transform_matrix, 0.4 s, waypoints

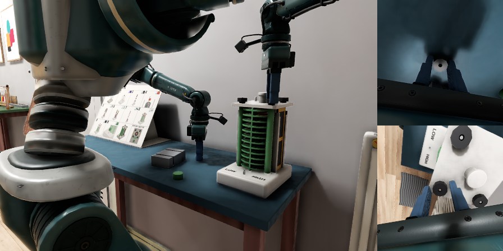R 394 -217 244, 0 0 -100, 78 62 0, 35. L 422 68 17, 0 0 -100, -78 -63 0, 28. Base. Camera -184 -521 285, 67 72 -18, 73 -68 0
right matrix: -0.621 0.784 0.003 0.394 0.784 0.621 0.001 -0.217 -0.001 0.003 -1.000 0.244; gripper: 0.035
left matrix: 0.628 -0.778 -0.002 0.422 -0.778 -0.628 0.001 0.068 -0.002 0.001 -1.000 0.017; gripper: 0.028
base: 0.000 0.000 0.000

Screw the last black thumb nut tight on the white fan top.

right matrix: -0.631 0.775 0.003 0.394 0.775 0.631 0.001 -0.218 -0.001 0.003 -1.000 0.250
left matrix: 0.638 -0.770 -0.001 0.422 -0.770 -0.638 0.001 0.067 -0.001 0.001 -1.000 0.023; gripper: 0.001
